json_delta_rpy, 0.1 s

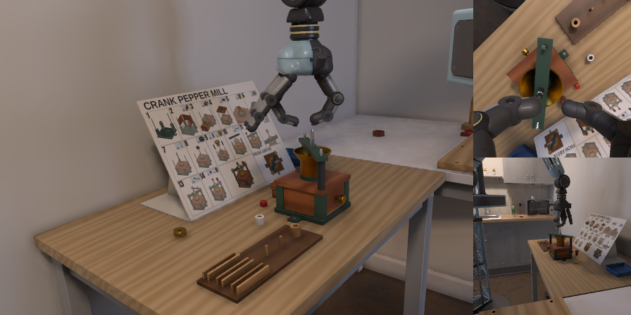R 576 327 1025, -2 2 -100, -10 99 2, 24, tips 0 -25 158, 30 119 162, 0 22 160, -30 116 164. Base. Camera -302 478 1212, 96 0 -28, -2 -100 -6

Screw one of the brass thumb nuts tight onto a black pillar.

{"arm": {"position": {"x": -3.6, "y": 12.6, "z": 1.5}, "rotation": {"roll": 0.2, "pitch": -0.3, "yaw": 2.4}}}
